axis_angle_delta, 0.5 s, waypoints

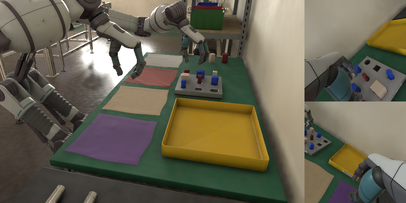R 578 -299 1012, 0 1 -100, 100 0 0, 33, tips 21 32 153, 30 84 154, 6 85 155. L 777 129 928, 3 -4 -100, -94 34 -4, 48, tips 21 -24 153, 30 -92 154, 6 -93 155. Base. Camera 840 -1034 1303, -20 86 -47, 97 23 0

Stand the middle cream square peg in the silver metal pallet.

right position: 0.0 0.0 0.0; rotation: -0.95 0.27 -0.18 0.1; gripper: 3.2; thumb: 0.0 0.0 0.0; index: 0.0 0.1 0.0; middle: 0.0 0.0 0.0
left position: 4.9 18.1 -0.4; rotation: 0.02 0.05 1.00 27.6; thumb: 0.0 0.0 0.0; index: 0.0 0.0 0.0; middle: 0.0 0.0 0.0
base: 0.0 0.0 0.0
